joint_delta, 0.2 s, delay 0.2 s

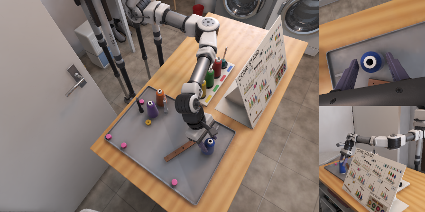R joints -24 89 90 85 120 81 -76, 901 -155 91, 49 11 -86, 22 -97 0, 56. Torso joints 689. Base. Camera 1020 -397 820, -45 23 -86, 60 79 -11

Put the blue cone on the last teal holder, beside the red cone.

R500500502500501500500445 B500500500
